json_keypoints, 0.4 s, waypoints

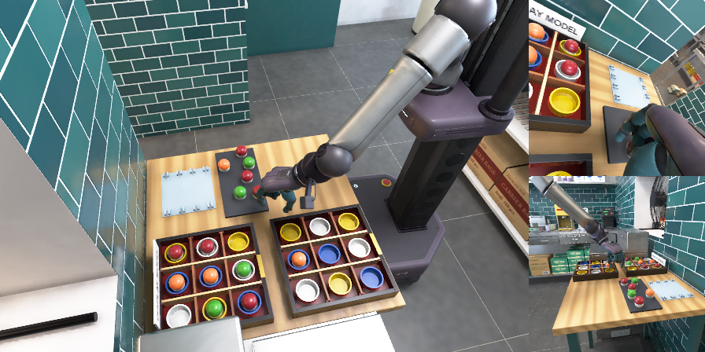R 565 297 83, 4 -2 -100, 90 -44 4, 30, tips 14 16 124, 15 78 125, 7 44 74, -10 40 66, -21 39 60. Base. Camera 659 815 831, -8 -64 -77, -99 13 0
{"arm": {"points": [560.6, 299.0, 203.4, 542.6, 308.1, 82.5, 587.3, 286.2, 84.5], "thumb": [14.5, 16.0, 124.2], "index": [14.9, 78.0, 125.0], "middle": [6.6, 43.6, 73.9], "ring": [-9.8, 39.9, 66.1], "little": [-21.4, 38.7, 59.9]}, "base": [0.0, 0.0, 0.000]}

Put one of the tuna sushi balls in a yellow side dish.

{"arm": {"points": [587.9, 215.6, 194.6, 572.3, 228.9, 73.7, 610.6, 196.7, 75.6], "thumb": [14.6, 15.8, 124.2], "middle": [6.6, 43.7, 73.6], "ring": [-9.9, 39.8, 66.0], "little": [-21.0, 39.2, 59.6]}, "base": [0.1, 0.0, 0.000]}
